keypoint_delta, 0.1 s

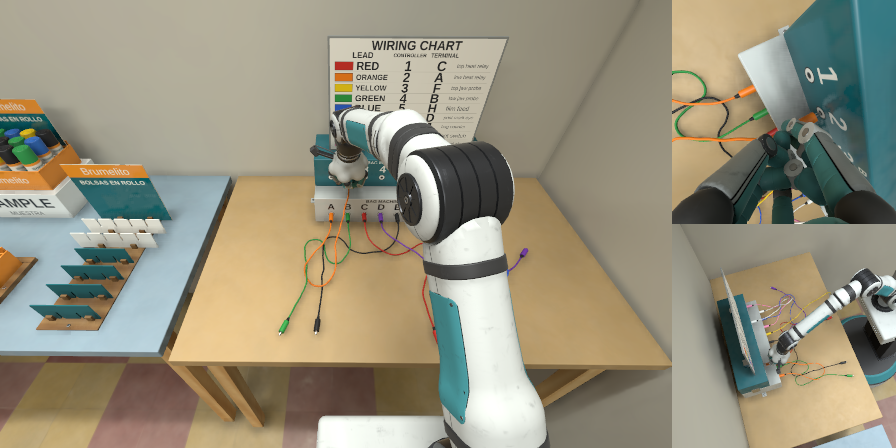R 37 572 726, 3 95 32, 97 -10 20, 16, tips 0 24 105, 9 -4 149, 6 12 151, 4 -10 125, 23 9 79. Base. Head 0 45. Camera 1557, 0 71 71, 100 0 0

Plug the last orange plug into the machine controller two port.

R500500504496501499504500501t500504494i498506498m501493497r507494489l497498513 B500500500
